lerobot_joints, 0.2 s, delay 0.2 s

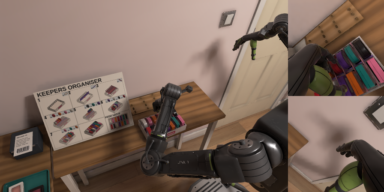R joints 72 65 -33 114 -107 102 -144, 450 -333 1077, 0 0 -100, 100 0 0, 96, tips 15 -12 123, 21 106 124, 4 106 125, -13 107 122, -28 104 102. L joints 47 36 -39 113 47 -104 40, 461 179 871, -24 4 -97, -96 12 24, 37, tips 15 -11 124, 15 -82 125, 7 -43 74, -10 -40 66, -21 -39 59. Torso joints 354. Base. Camera -24 613 1621, 61 -39 -69, -54 -84 -1
{"right_j1.pos": 71.8, "right_j2.pos": 64.6, "right_j3.pos": -32.8, "right_j4.pos": 113.7, "right_j5.pos": -107.3, "right_j6.pos": 102.3, "right_j7.pos": -143.9, "right_grip.pos": 100, "right_thumb_x.pos": 14.9, "right_thumb_y.pos": -11.9, "right_thumb_z.pos": 123.1, "right_index_x.pos": 21.1, "right_index_y.pos": 105.6, "right_index_z.pos": 124.2, "right_middle_x.pos": 3.9, "right_middle_y.pos": 106.2, "right_middle_z.pos": 125.3, "right_ring_x.pos": -12.6, "right_ring_y.pos": 106.7, "right_ring_z.pos": 121.6, "right_little_x.pos": -28.2, "right_little_y.pos": 104.3, "right_little_z.pos": 102.2, "left_j1.pos": 47.4, "left_j2.pos": 36.5, "left_j3.pos": -39.0, "left_j4.pos": 113.3, "left_j5.pos": 46.8, "left_j6.pos": -104.1, "left_j7.pos": 40.2, "left_grip.pos": 39, "left_thumb_x.pos": 14.9, "left_thumb_y.pos": -11.0, "left_thumb_z.pos": 124.4, "left_index_x.pos": 14.6, "left_index_y.pos": -82.5, "left_index_z.pos": 125.5, "left_middle_x.pos": 6.5, "left_middle_y.pos": -43.5, "left_middle_z.pos": 74.0, "left_ring_x.pos": -9.9, "left_ring_y.pos": -40.3, "left_ring_z.pos": 65.6, "left_little_x.pos": -21.5, "left_little_y.pos": -39.1, "left_little_z.pos": 59.0, "t1.pos": 353.9, "forward.pos": 0.0, "left.pos": 0.0, "turn_left.pos": 0.0}

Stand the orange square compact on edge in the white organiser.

{"right_j1.pos": 71.7, "right_j2.pos": 64.6, "right_j3.pos": -32.8, "right_j4.pos": 113.7, "right_j5.pos": -107.3, "right_j6.pos": 102.2, "right_j7.pos": -143.8, "right_grip.pos": 100, "right_thumb_x.pos": 14.9, "right_thumb_y.pos": -11.9, "right_thumb_z.pos": 123.1, "right_index_x.pos": 21.1, "right_index_y.pos": 105.6, "right_index_z.pos": 124.2, "right_middle_x.pos": 3.9, "right_middle_y.pos": 106.2, "right_middle_z.pos": 125.3, "right_ring_x.pos": -12.6, "right_ring_y.pos": 106.7, "right_ring_z.pos": 121.6, "right_little_x.pos": -28.2, "right_little_y.pos": 104.3, "right_little_z.pos": 102.2, "left_j1.pos": 51.1, "left_j2.pos": 38.2, "left_j3.pos": -41.8, "left_j4.pos": 113.4, "left_j5.pos": 50.1, "left_j6.pos": -103.5, "left_j7.pos": 42.3, "left_grip.pos": 38, "left_thumb_x.pos": 14.8, "left_thumb_y.pos": -11.2, "left_thumb_z.pos": 124.4, "left_index_x.pos": 14.6, "left_index_y.pos": -82.4, "left_index_z.pos": 125.5, "left_middle_x.pos": 6.6, "left_middle_y.pos": -43.6, "left_middle_z.pos": 73.8, "left_ring_x.pos": -9.9, "left_ring_y.pos": -40.2, "left_ring_z.pos": 65.8, "left_little_x.pos": -21.4, "left_little_y.pos": -39.2, "left_little_z.pos": 58.7, "t1.pos": 354.1, "forward.pos": 0.0, "left.pos": -0.1, "turn_left.pos": 0.0}
